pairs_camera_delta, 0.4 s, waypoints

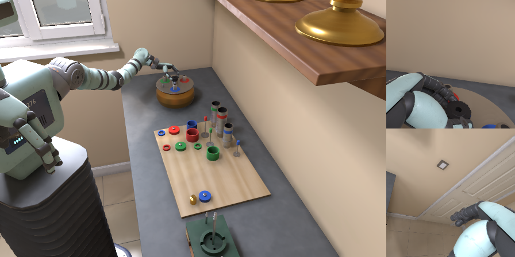R -236 34 423, 0 79 62, 91 26 -33, 81, tips 13 -10 103, 18 89 104, 3 90 105. L -101 -273 1599, 50 86 -8, -77 40 -49, 25, tips 19 -19 105, 19 -58 104, 5 -56 102. Base. Camera 920, 0 -79 -62

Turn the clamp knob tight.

R: position x=+0 y=-1 z=+0 rotation rx=-0.1 ry=+0.0 rz=+0.0 | L: position x=-1 y=+1 z=+0 rotation rx=-0.6 ry=+0.5 rz=+0.8 grip=+4 thumb thumb_x=+0 thumb_y=+2 thumb_z=+0 index index_x=+0 index_y=-3 index_z=+0 middle middle_x=+0 middle_y=-2 middle_z=+1 | base forward=+0 left=+0 turn_left=+0.0
